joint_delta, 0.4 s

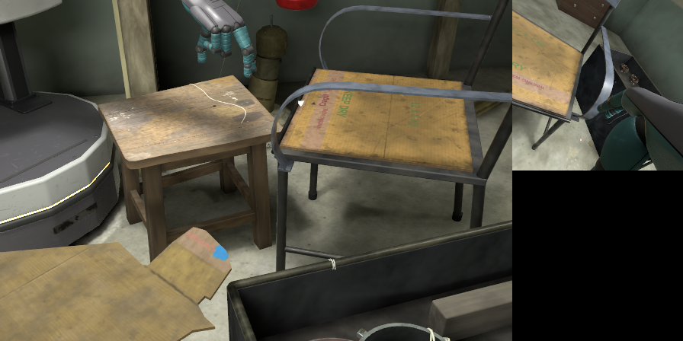R joints -9 88 102 -7 -52 12, 734 111 581, 0 0 -100, 100 0 0, 93, tips 15 -10 122, 24 103 119, 6 105 123, -9 32 82, -19 33 74. Torso joints 296. Camera 1339 -636 939, -50 69 -53, 81 58 -1

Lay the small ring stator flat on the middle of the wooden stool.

R519480488522524462491t500509500i500492503m500491500r500500496l502499496
